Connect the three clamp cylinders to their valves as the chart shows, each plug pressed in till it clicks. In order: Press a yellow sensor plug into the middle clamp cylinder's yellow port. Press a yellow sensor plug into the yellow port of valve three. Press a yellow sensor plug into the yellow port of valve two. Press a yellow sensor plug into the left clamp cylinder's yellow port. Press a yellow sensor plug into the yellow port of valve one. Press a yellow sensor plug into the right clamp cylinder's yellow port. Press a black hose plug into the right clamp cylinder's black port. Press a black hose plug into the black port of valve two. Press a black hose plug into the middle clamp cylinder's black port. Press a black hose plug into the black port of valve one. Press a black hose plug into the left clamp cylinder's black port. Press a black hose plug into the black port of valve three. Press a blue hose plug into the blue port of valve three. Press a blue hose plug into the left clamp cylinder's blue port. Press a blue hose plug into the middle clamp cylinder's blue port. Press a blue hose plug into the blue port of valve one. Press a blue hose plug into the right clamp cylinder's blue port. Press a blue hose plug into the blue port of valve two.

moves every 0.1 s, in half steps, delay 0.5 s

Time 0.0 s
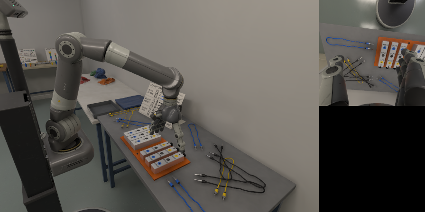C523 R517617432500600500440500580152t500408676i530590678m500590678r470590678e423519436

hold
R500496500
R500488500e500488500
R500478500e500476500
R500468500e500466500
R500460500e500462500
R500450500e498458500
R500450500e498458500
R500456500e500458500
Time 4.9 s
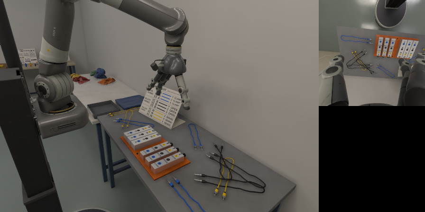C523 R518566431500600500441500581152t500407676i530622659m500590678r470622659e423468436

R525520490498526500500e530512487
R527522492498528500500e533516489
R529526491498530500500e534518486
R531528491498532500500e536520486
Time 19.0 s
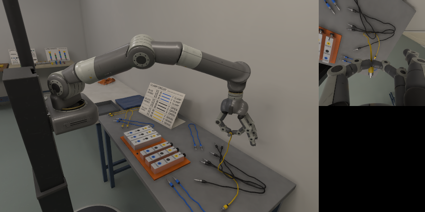C523 R591607435508600495582490443000t500487658i530595676m500508661r470597676e488520431

R500392498500504490500
R498392498498504490500
R494394501496504488500
R490396502496504488500
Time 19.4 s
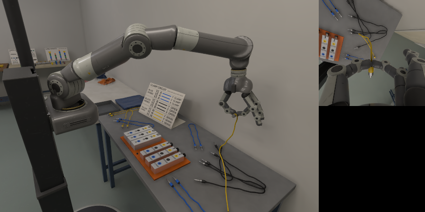C523 R592583436513599494579486440000t500487658i530595676m500508661r470597676e484511433

R481402507498504490500
R476416514501504494500
R471440523502504498500
R470462527
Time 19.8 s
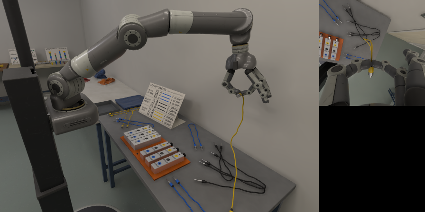C523 R592560436521598493575479438000t500487658i530595676m500508661r470597676e479503435

R474480526501502504500
R481492519501502506500
R491500509
hold
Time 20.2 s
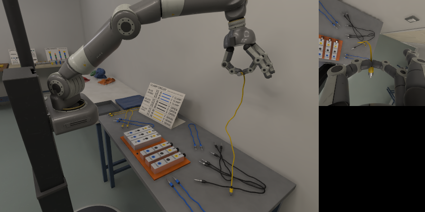C523 R589538437528596491572473436000t500487658i530595676m500508661r470597676e473495438

hold
hold
hold
hold
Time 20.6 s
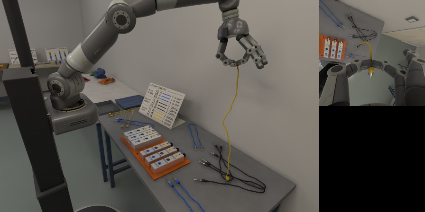C523 R583533443526596491571475434000t500487658i530595676m500508661r470597676e469491440

hold
hold
hold
hold
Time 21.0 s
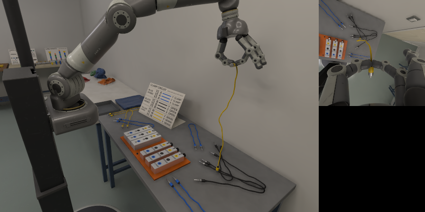C523 R583533443526596491571475434000t500487658i530595676m500508661r470597676e469491440

hold
hold
hold
hold
